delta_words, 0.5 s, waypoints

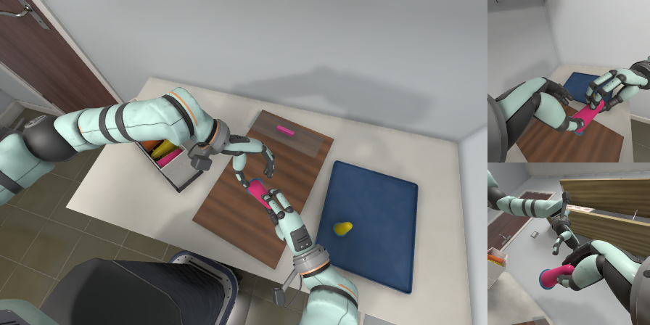R 29 461 120, -45 53 72, -11 -83 55, 17, tips 13 25 104, 18 54 105, 3 55 105. L 7 435 168, 21 84 -49, -88 -6 -48, 38, tips 12 -14 105, 18 -65 106, 3 -65 105. Base. Camera 760, -4 91 42, 100 5 0

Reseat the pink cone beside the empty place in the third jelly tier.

R left 37 up 43 away 15 tipaway 1 ccw 7 tipright 7 close 14t501510497i499493498m500496499 L left 75 down 98 away 109 tipnear 4 cw 20 tipright 16 close 4t500498500i500502500m501502499 B500500500
